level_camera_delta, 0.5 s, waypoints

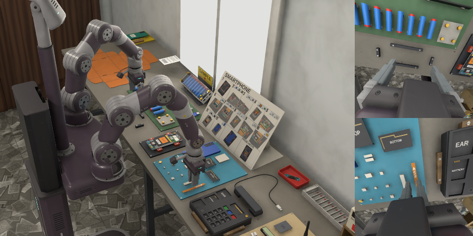R 71 1311 1411, -1 100 1, 47 1 -88, 16. L -199 1220 1951, 0 100 0, 47 0 -89, 94. Base. Camera 1354, 0 58 82, 100 0 0

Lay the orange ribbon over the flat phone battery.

R503511495499500499500 L500500500 B500500500
